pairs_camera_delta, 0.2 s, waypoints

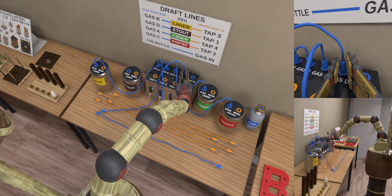R 236 -162 1524, 12 -75 66, 99 5 -12, 17. Base. Camera 2242, -6 -53 -85

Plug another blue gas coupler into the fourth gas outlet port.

position x=+0 y=+11 z=+12 rotation rx=-1.1 ry=-0.2 rz=+0.2 grip=-17 | base forward=+0 left=+0 turn_left=+0.0
